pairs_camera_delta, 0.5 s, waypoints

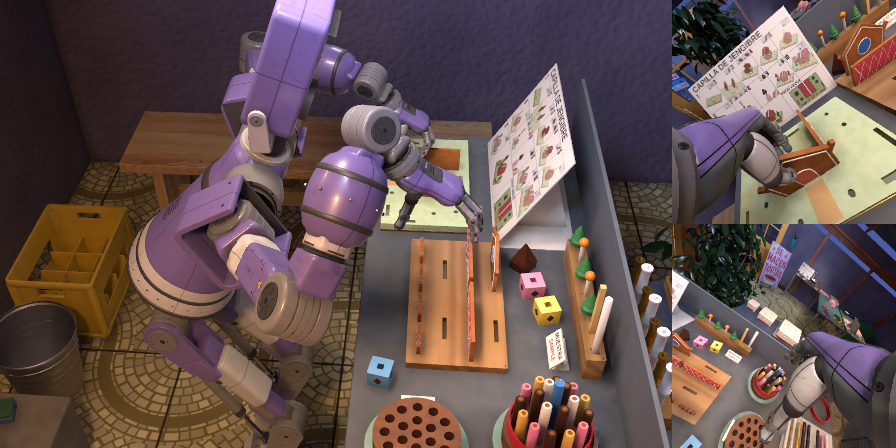R 163 1 1325, 3 75 66, 99 5 -10, 96, tips 15 -12 123, 21 106 124, 4 106 125, -13 107 122. L 197 -185 2077, 6 74 67, -99 -4 13, 24, tips 15 -27 125, 24 -66 126, 6 -66 126, -10 -40 66. Base. Camera 2171, -3 -75 -66

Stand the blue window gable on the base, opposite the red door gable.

R: position x=+0 y=+0 z=+0 | L: position x=-2 y=-16 z=-15 grip=+1 thumb thumb_x=+0 thumb_y=+0 thumb_z=+0 index index_x=+0 index_y=+0 index_z=+0 middle middle_x=+0 middle_y=+0 middle_z=+0 ring ring_x=+0 ring_y=+0 ring_z=+0
